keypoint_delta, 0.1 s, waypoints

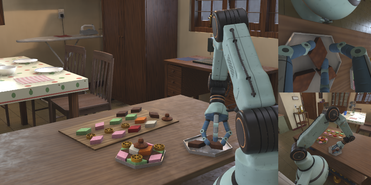R 280 509 1216, -15 75 -65, -93 -32 -16, 37, tips 0 -30 146, 16 10 143, -26 16 147. Base. Camera 551, 0 25 97, 100 1 0

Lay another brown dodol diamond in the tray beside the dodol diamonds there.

R500503500486495497514504502t500507498i500500500m507492497 B500500500
